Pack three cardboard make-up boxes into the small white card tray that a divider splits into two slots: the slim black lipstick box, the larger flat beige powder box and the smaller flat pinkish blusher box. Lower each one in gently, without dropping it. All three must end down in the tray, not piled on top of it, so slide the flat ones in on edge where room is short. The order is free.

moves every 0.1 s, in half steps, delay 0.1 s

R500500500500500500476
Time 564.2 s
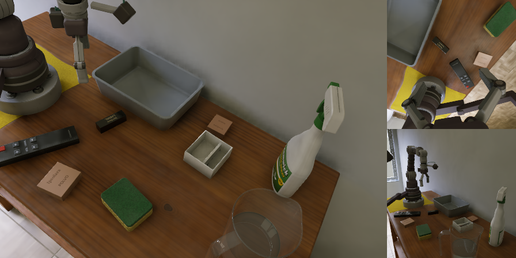C549 R464592362500600500521500402092e423539386

R507502501498498499500
R520506501497494495500
R546514503491484485500
R576522507486474476500
R605528510481464467500
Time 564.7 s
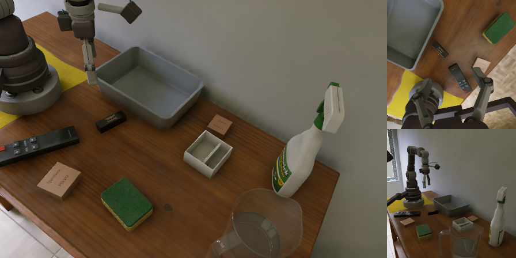C549 R469593362505600497526496404069e424539386

R625534513477458461500
R636536516474454456500
R640538517472454452500
R640538517470454451500
R641538518469454449500
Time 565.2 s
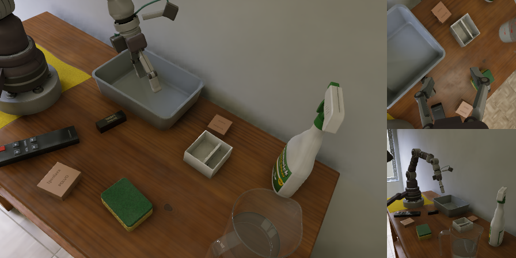C549 R497601365538592486550468420068e434544386

R639540522467454448500
R636540522466454447500
R632542524465456444500
R625546526464458443500
R607552527468464447500
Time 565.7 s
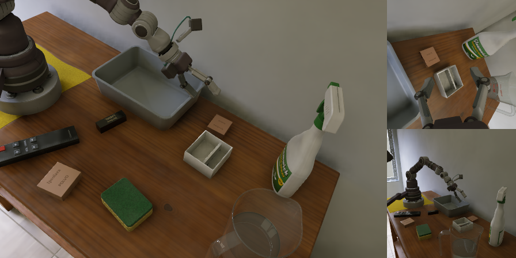C549 R527610370574566486552431450068e448556386

R581560524472470455500
R552558516482480468500
R528550510
R512534504
hold
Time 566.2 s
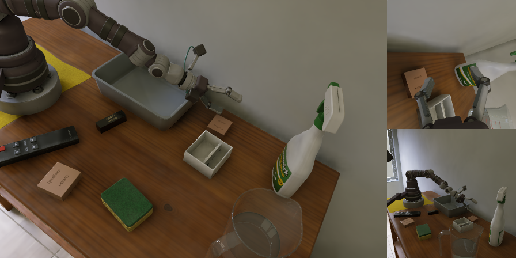C549 R541622374590542492538412470068e457578385

R500506500
hold
hold
R500502500
R500510500
R503520500
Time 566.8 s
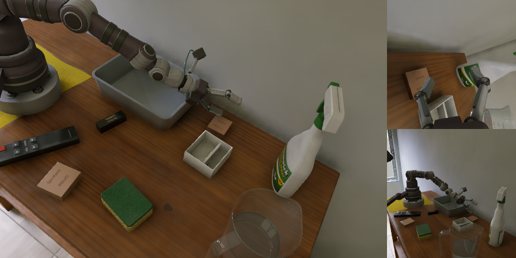C549 R541624374590542492538412470068e457581385

R503530500
R504536498499500502500
R504534498
R503530500
R500520500502500504500
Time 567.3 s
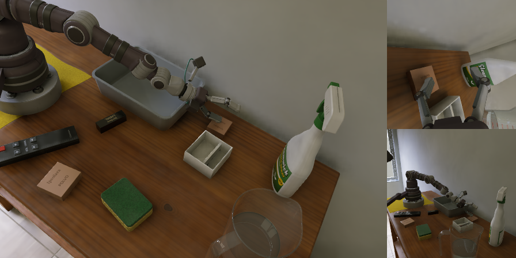C549 R542630374590542492539412471068e457588385

R496510499501500508500
R490504497503500515500
R484504497502500522500
R481504498503500528500
R477504500502500530500
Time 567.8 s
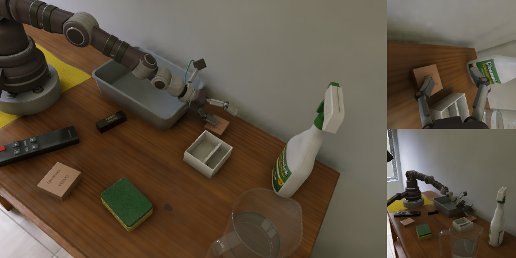C549 R540633374585552493547417470068e457589385

R476506501503500531500
R475506503503500531500
R476508504503500531500
R478508505503500528500
R483506505501500521500
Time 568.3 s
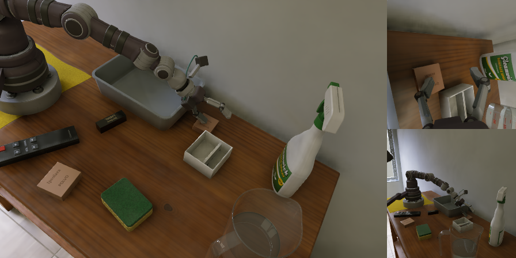C549 R535634374571570494565431468068e457584385

R489504504502500514500
hold
R499502502500500503500
hold
R500500500
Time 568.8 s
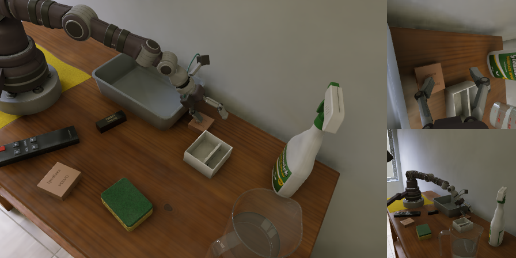C549 R533635375565576495571437468068e457585385

hold
hold
R495502491500500503500
R486502479501500506500
R476504463501500511500
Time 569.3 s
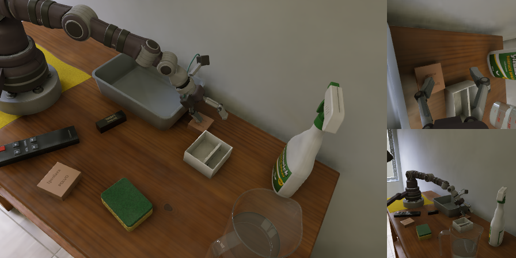C549 R533635374564577495572438468068e457585385

R469504449502500514500
R463506444502500517500
R461506446502500517500
R458506446502500514500
R457504445501500511500
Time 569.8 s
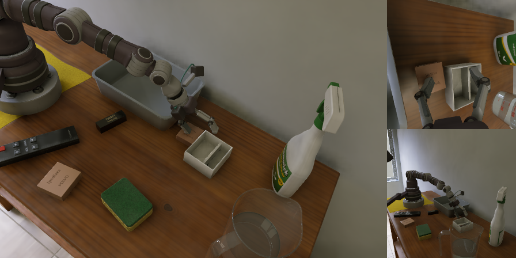C549 R525636363555583496578447467068e456583379

R454502445
R451502446
R449500449498500499500
R448500450499500494500
R444498455499500492500
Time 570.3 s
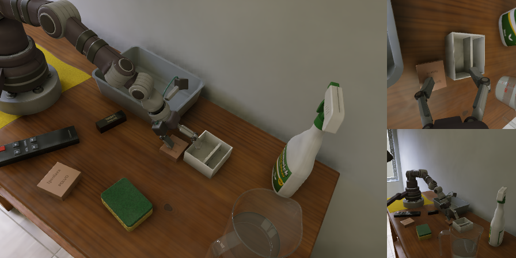C549 R515636351552585496580449467068e453577373

R441496458499500489500e472458475
R439496464499500489500
R440498470499500489500
R445498479
R456498485
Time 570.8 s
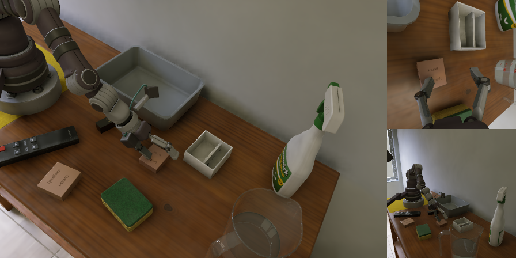C549 R502635342559581495575443468068e447568368

R473486492
R490472497497498500512
R510462503483484499500
R528464510466468501500
R542468515452454502500
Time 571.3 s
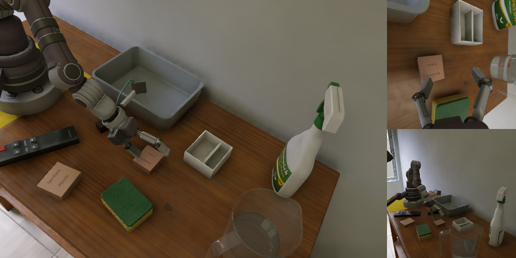C549 R498630341560580494576441475076e444563368

R547474517443446503500
R549480519439444502500
R551482520439444502500
R552486521439444502500
R552488521439444502500
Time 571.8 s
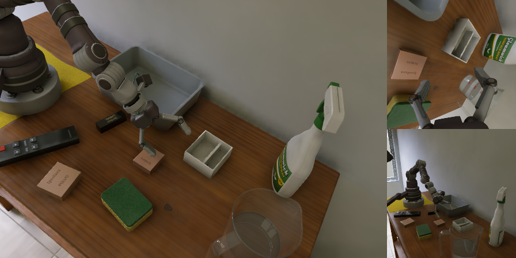C549 R509625345563576485576444533080e448562375

R552490521438444501500
R552492521438446501500
R551494523436446503500
R551498523436446503500
R549506522440450501500
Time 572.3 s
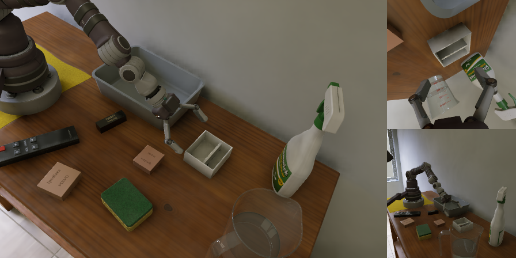C549 R521623350570568478551474582080e453566383

R546514516449456500500
R534524509466472501500
R522526502484488500500
R508520499
R502510497
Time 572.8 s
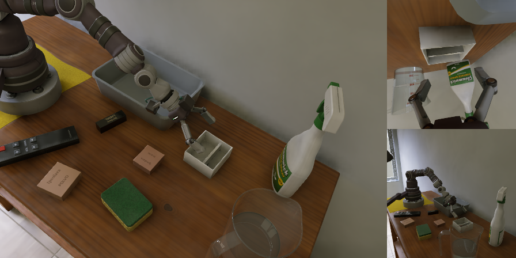C549 R528627353575562477529501596080e457575385

hold
hold
hold
R503510500
R507520498
R510530498
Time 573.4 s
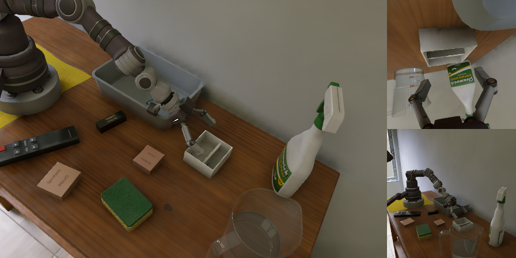C549 R529628352575561477529500596080e457577384

R512534497
R512534497
R511530496
R504520498502502501500
R497510500502506504500
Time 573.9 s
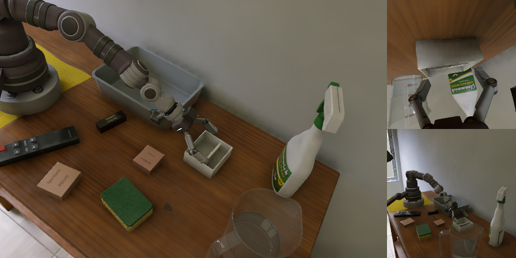C549 R531635352575562477529500596080e457586381

R487502500504514508500
R482502501504520514500
R476502501507526516500
R473500499508530519500
R470500499511530519500
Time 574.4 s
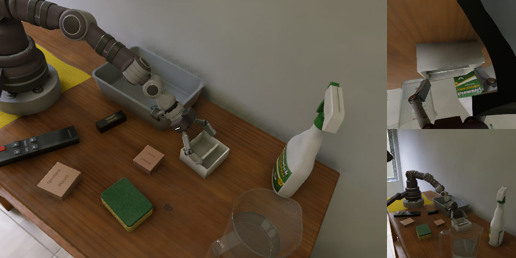C549 R529636352568567471539500592080e457585383

R472502500511530519500
R473502502510528516500
R474502500509526515500
R480500499507520511500
R486500499505516507500
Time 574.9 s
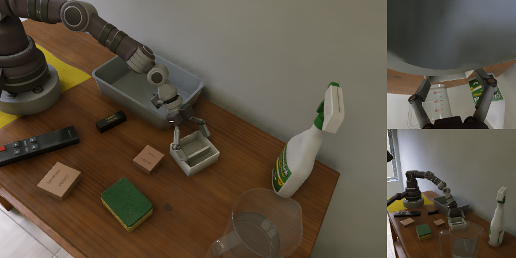C549 R523636352551578463559500581080e458582386

hold
hold
hold
R500486500
R494470501504504501490
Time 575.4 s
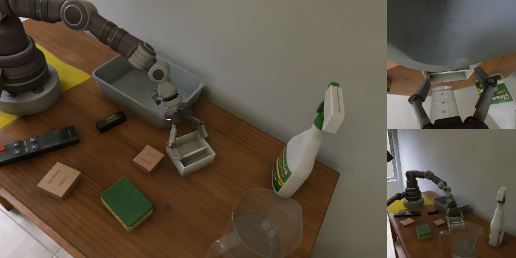C549 R521636351546580461564500577080e458581386

R475458503520518501469
R449456506537532502500
R428464509552546503500
R416472512559552503500
R409480514564558503500
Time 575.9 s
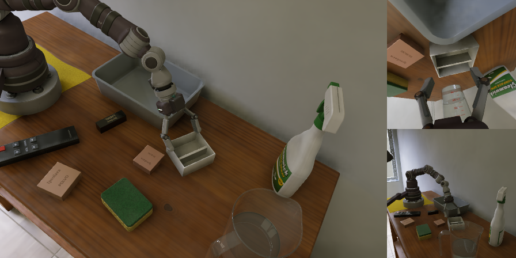C549 R514628352540587470576488564064e455569385

R408484516564558503500
R407486517564560503500
R407488517562560503500
R404488518562560503500
R405488519562560503500
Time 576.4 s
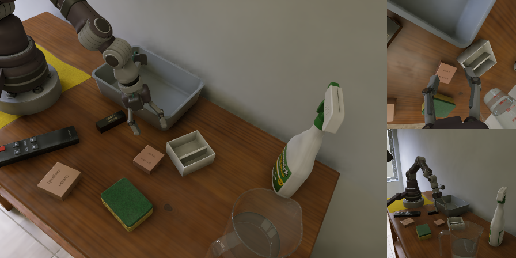C549 R493625355531595499594470514049e445555378

R405488519562562503500
R408490519562562503500
R410492520562564503500
R411496521560562502500e463494476
R420504523557560502500e481504479
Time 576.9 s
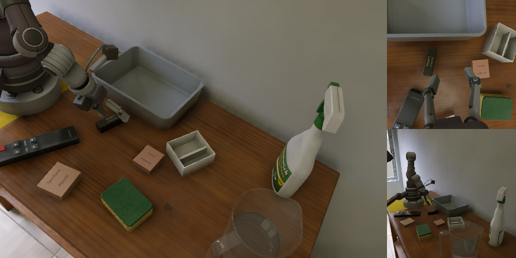C549 R473622359535590527588478458049e432549370

R433514520552554503500e496516476
R459526516536538503500e510524478
R483534512e521528481
R497526507e520520491
R500514503
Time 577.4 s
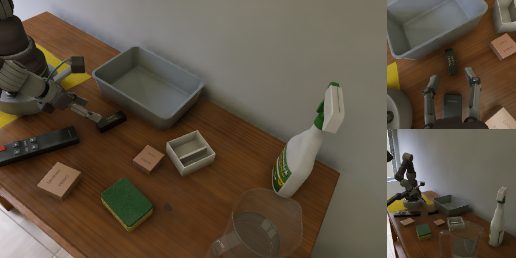C549 R460626363546579541567499426049e431552366

hold
hold
hold
R503512502
R506526505
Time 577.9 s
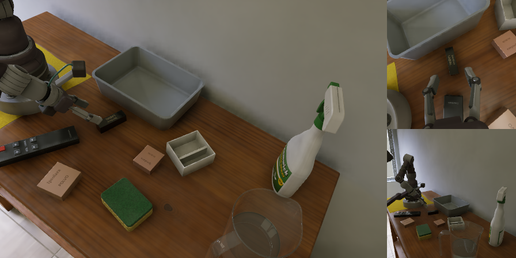C549 R460628364546579541567500426049e433553365

R511544509
R512552510
R511550509
R509542507500500500471
R506526505
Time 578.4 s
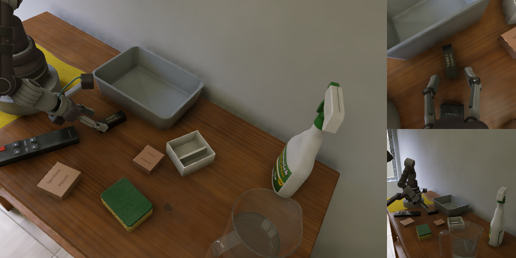C549 R463637366546579541567500426049e437559362

hold
R500504500
hold
hold
hold
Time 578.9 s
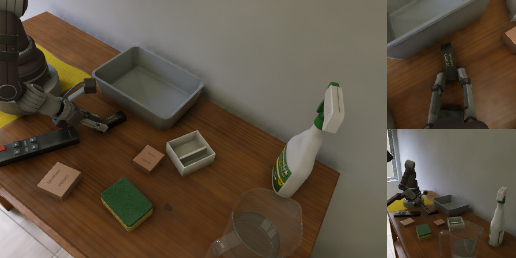C549 R463640366546579541567500426023e438562361

R500500500500502500495
R500498500
R497486498
R494472495
R491464493
R491462493
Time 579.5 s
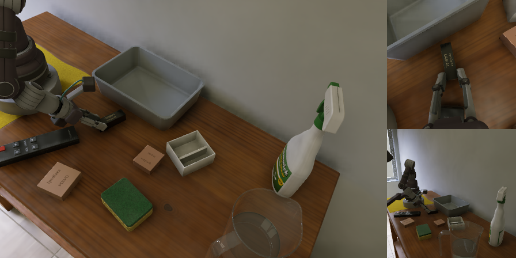C549 R463638366546579541567500425022e437560362

R494474495
hold
hold
hold
R509496489497500500500
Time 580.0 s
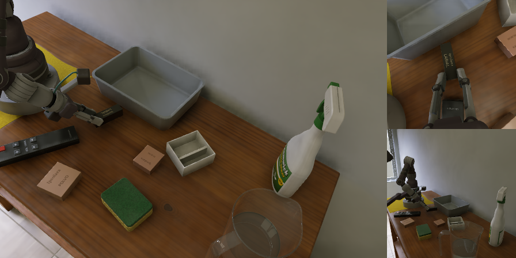C549 R462633365546579541567500426022e435557363

R520490475493502502500
R542480454488506503500
R564470436483510502500
R590460429479512501500
R607452430476514501500
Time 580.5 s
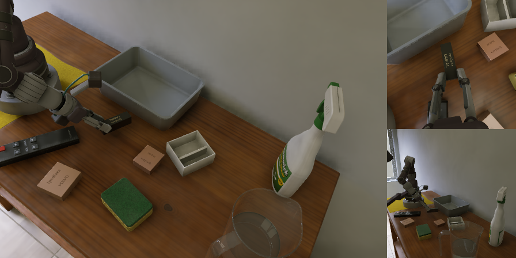C549 R470629356546583533564495423022e435556364

R622452444477514500500
R630456463480512499500
R632466485481508498500
R627478504484506497500
R613494516487506494500
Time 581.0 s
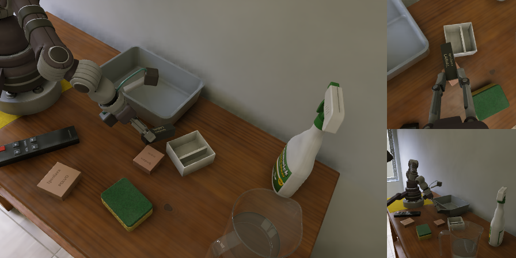C549 R497620347547587516558483421022e441561366

R595510519489504494500
R562524516
R529532508
R509526502
hold
